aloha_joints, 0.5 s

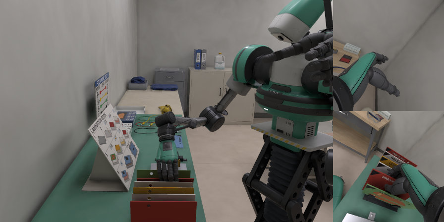R joints 20 22 -21 96 58 -78 -35, 454 -91 120, -10 12 -99, 49 87 5, 22, tips 13 39 124, 21 78 126, 4 74 126, -12 74 122, -28 80 109. L joints 40 24 11 128 1 -92 87, 507 376 585, 93 -21 -29, -25 -97 -8, 96, tips 15 12 123, 21 -106 124, 4 -106 125, -13 -107 122, -28 -104 102. Torso joints 423. Base. Camera 912 710 623, -45 -85 -26, -89 46 2
[0.697, 0.418, 0.184, 2.233, 0.019, -1.614, 1.516, 1.00, 0.015, 0.012, 0.123, 0.021, -0.106, 0.124, 0.004, -0.106, 0.125, -0.013, -0.107, 0.122, -0.028, -0.104, 0.102, 0.353, 0.388, -0.368, 1.668, 1.013, -1.357, -0.606, 0.23, 0.013, 0.039, 0.124, 0.021, 0.078, 0.126, 0.004, 0.074, 0.126, -0.012, 0.074, 0.122, -0.028, 0.080, 0.109, 0.423, 0.000, 0.000, 0.000]

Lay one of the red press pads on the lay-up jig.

[0.696, 0.418, 0.185, 2.233, 0.019, -1.614, 1.516, 1.00, 0.015, 0.012, 0.123, 0.021, -0.106, 0.124, 0.004, -0.106, 0.125, -0.013, -0.107, 0.122, -0.028, -0.104, 0.102, 0.412, 0.369, -0.354, 1.552, 1.060, -1.377, -0.633, 0.22, 0.013, 0.039, 0.124, 0.021, 0.078, 0.126, 0.004, 0.074, 0.126, -0.012, 0.073, 0.122, -0.027, 0.081, 0.109, 0.423, 0.000, 0.000, 0.000]
